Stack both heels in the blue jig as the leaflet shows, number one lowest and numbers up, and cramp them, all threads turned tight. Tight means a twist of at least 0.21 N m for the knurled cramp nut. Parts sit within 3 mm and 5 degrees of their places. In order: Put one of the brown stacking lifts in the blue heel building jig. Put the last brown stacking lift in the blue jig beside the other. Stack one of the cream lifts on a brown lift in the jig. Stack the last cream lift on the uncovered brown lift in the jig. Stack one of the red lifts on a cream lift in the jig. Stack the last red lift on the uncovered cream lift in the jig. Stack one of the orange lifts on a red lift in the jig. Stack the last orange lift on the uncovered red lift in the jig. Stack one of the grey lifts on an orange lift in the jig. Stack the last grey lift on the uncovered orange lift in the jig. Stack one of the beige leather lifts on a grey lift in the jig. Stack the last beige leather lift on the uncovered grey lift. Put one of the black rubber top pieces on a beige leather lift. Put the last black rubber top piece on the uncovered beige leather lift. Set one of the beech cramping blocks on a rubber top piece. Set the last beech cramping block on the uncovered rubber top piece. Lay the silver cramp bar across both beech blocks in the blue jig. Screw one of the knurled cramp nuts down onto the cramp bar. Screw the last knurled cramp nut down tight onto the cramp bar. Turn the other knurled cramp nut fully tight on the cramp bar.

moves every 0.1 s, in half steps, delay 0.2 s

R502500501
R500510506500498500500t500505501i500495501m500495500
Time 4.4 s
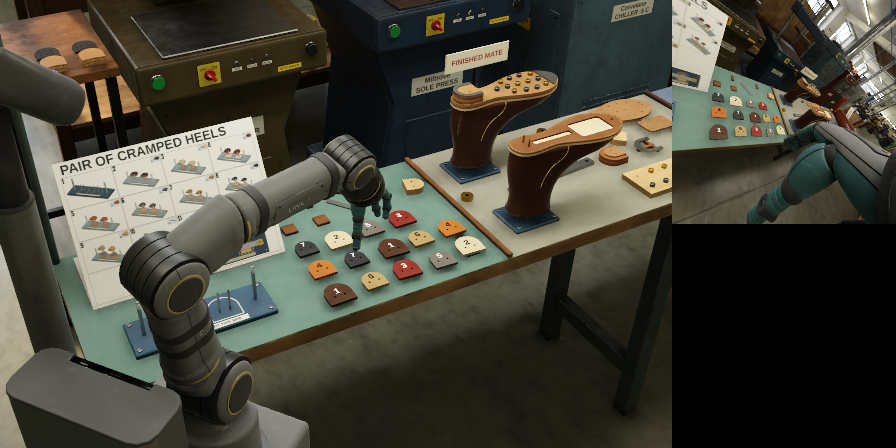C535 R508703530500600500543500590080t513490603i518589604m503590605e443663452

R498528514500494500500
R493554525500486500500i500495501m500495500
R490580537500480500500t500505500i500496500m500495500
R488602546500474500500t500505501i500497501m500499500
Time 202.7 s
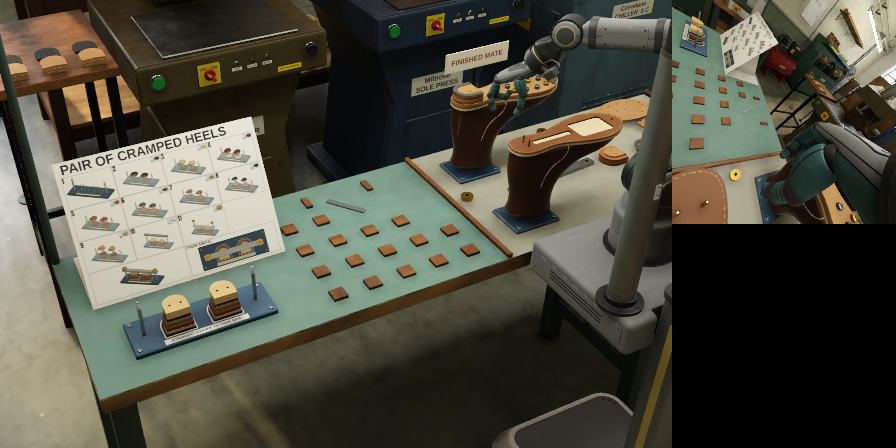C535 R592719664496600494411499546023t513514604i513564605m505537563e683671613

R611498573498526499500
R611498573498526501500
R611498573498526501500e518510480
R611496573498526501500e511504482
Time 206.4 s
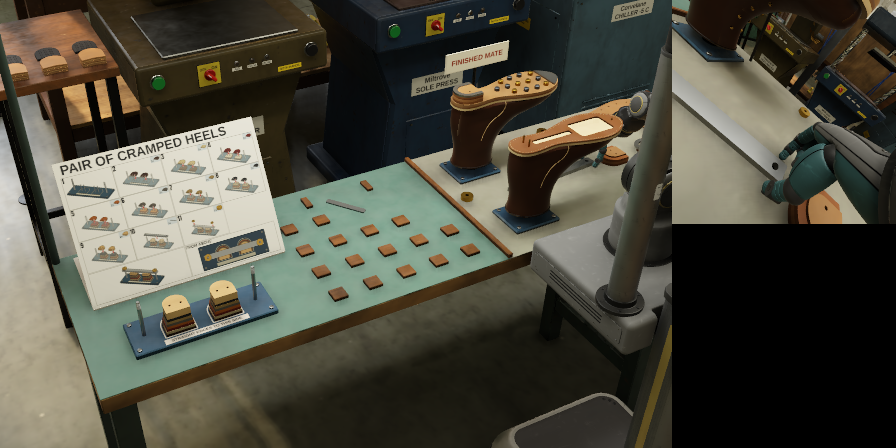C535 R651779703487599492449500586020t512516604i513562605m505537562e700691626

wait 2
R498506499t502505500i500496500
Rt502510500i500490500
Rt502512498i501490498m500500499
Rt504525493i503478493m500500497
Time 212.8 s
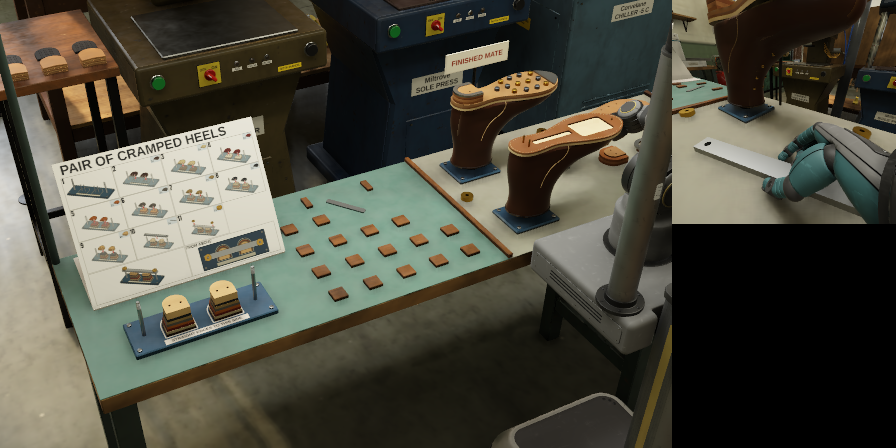C535 R630779698449573455433499575014t514520605i513557606m505536562e706721635

R499508498499498498500t499502499i500495499
R499506498t500513496i502484495m500500499
R502500501t501523491i503475490m500500497
R507486506t502529487i505469485
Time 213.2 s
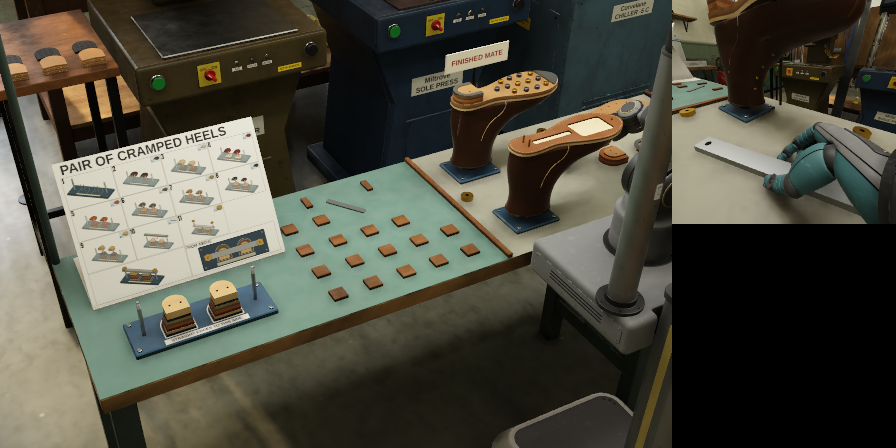C535 R630780698449573455433500574010t514523605i514556606m505536562e706721635

R515464512t502530486i505468484m500500497
R524436521t504530486i507468484m500500497
R531410516500502500500
R534388511500504500500t505527488i506470486m500500497
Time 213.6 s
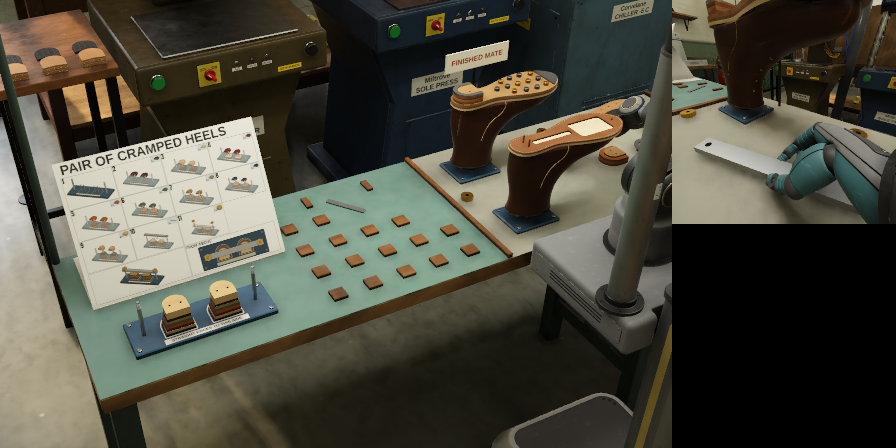C535 R632775699450573454433500574008t512525604i512555605m505537558e706719635

R537378501500508500500t504525490i505473488e510448463
R537374493500508500500t503522491i504475490m500500497e509446457
R536374489499510502500t503520492i504477491
R532374488499508502500t503519493i503478492
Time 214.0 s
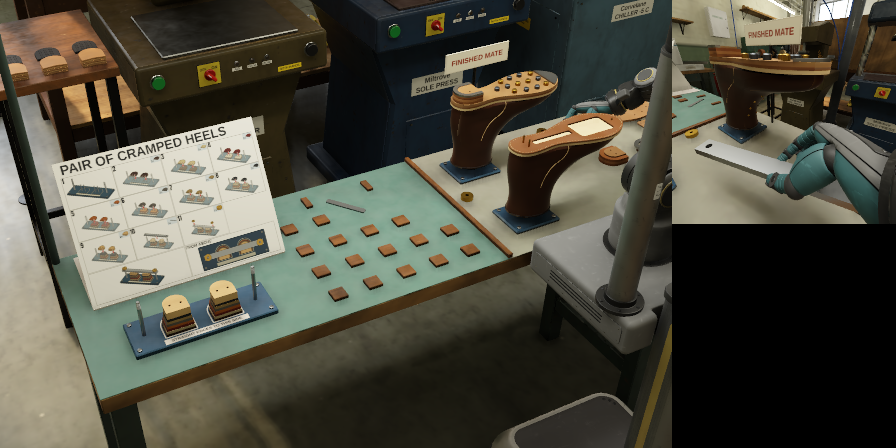C535 R639754700448574457436500577008t513525604i514555606m505537555e707709629

R523374483498508501500t505520493i500478491m500501499
R507378475498508499500t507524490i499474488m500501499
R473396462500506500500t508527488i498472486
R439420451t509529487i499470485
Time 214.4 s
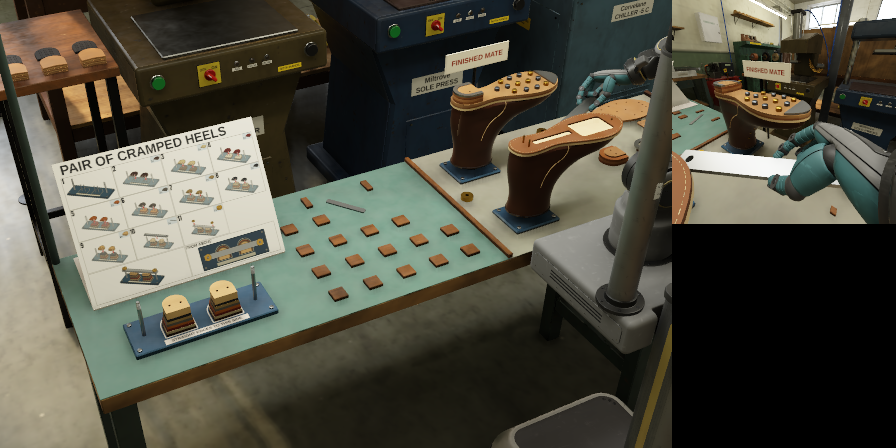C535 R643732697446573459440500580008t510525604i520554606m505537553e706699621

R410448443t511528488i502471486e489466470
R395472441t510527489i504474488
R390486440t506524490i504477490
R387490441498498501500t502522492i504480492
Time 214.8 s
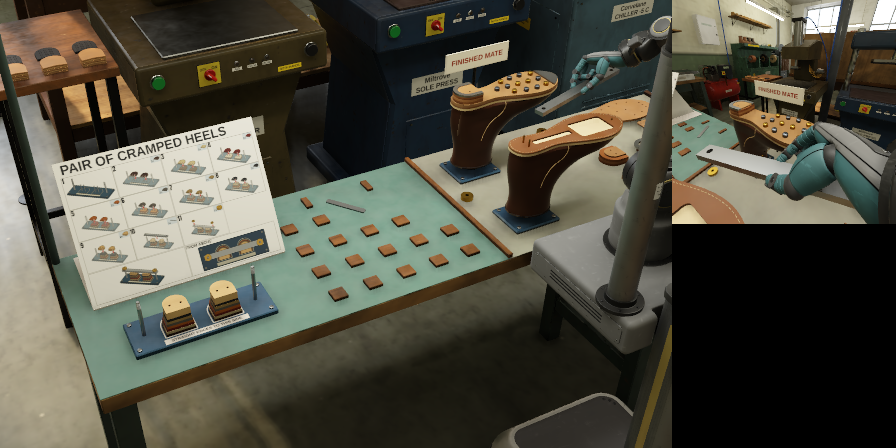C535 R629721688445574460441500581009t516524604i513554605m505537553e704691615

R387492441t499519493i503481493
R385492441499496502500
R387492441
R387490441t500518494
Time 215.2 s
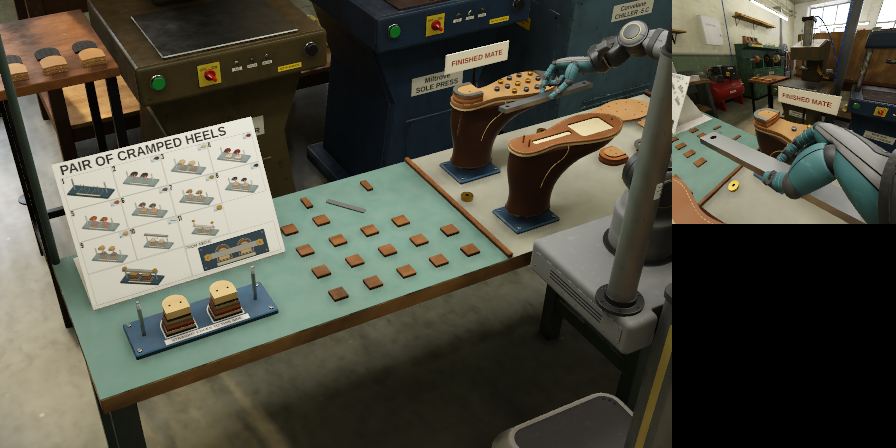C535 R609720677446573459440501580009t516524604i512555605m505537553e700685615

R387490441500498500500i503481493
R387492441
R388494439
R390500438t501520493i503480493
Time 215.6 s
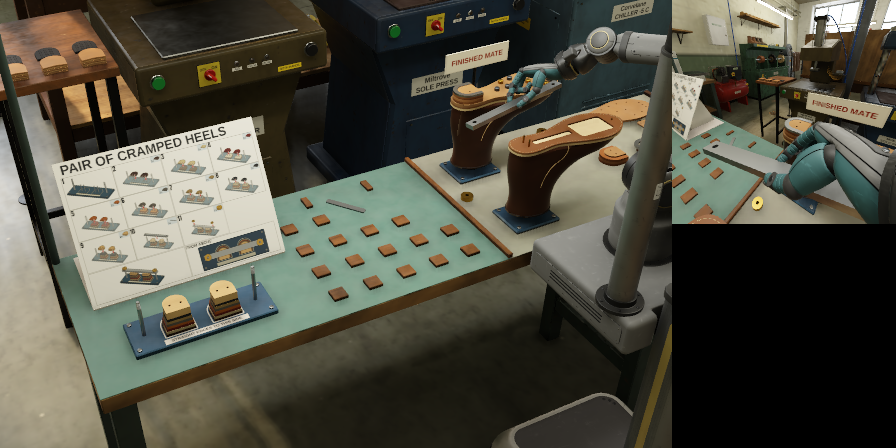C535 R589719666447574458439501579009t515524604i512555605m505537553e692678617

R393508435501502502500t502521493i504479492
R398518432501504502500t502521492
R406526432501506502500
R417530437499508502500i503478491
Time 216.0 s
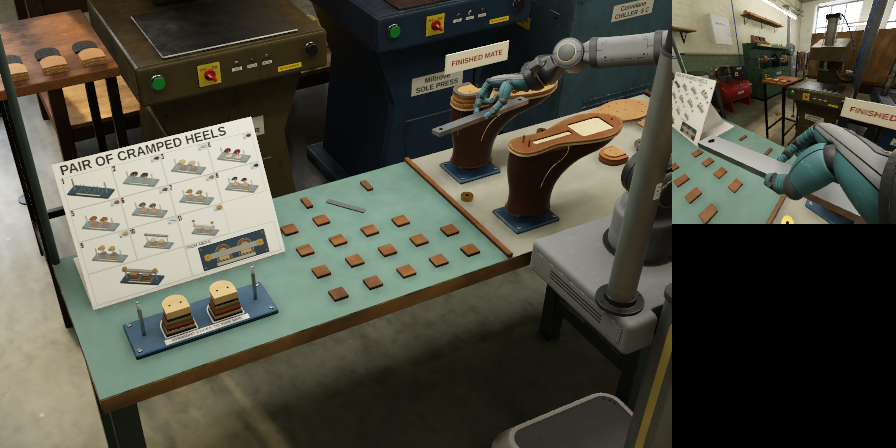C535 R569721654446574459440501580009t515524604i513555606m505537553e680670618

R435528448t502522492i503477491
R454522461499506502500t503523491i504476490
R476512479
Rt503522492i504477491
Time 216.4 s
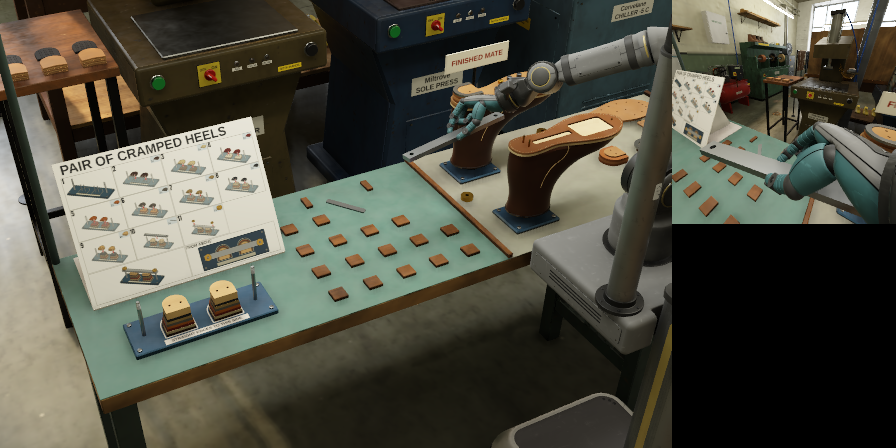C535 R557727644444573461443501582009t514524604i512555605m505537553e668665616

Rt503521492i504478491
hold
hold
hold
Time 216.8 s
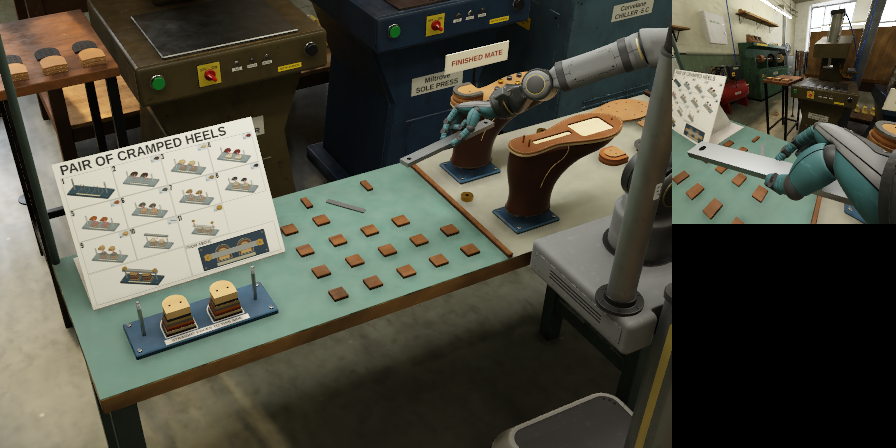C535 R555727643444573461444500583009t512524604i512555605m505537553e666664615

hold
B500507500
B500519500
B499533500
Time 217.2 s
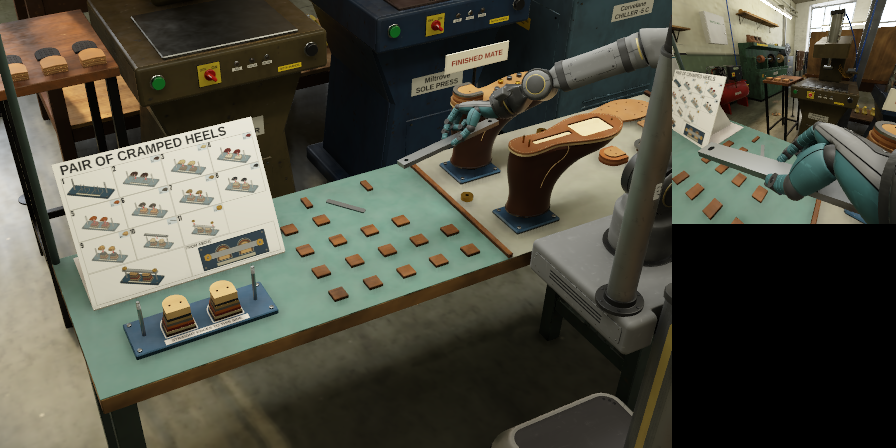C535 R555727643443573461444500583009t514524604i513554605m505537553e665665615

B499544500
B499553500
B499559500
B499562500
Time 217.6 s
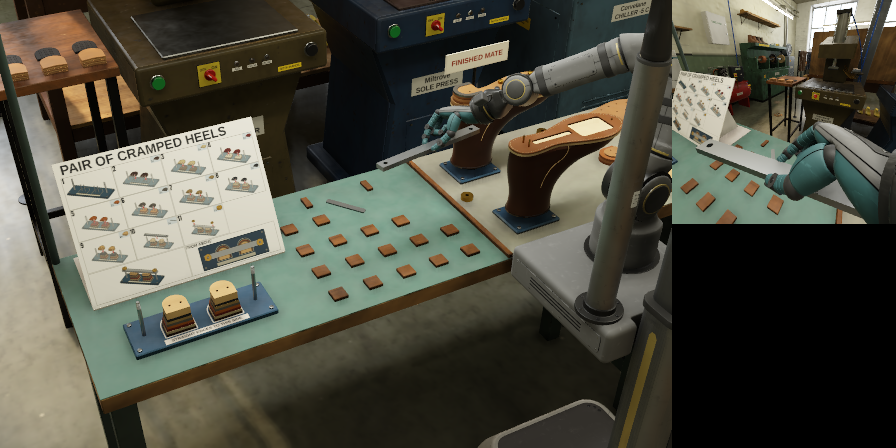C535 R539727635444573461444500583009t514524604i513554605m505537553e649665607

B499562500
B499558500
B499551500
B499542500
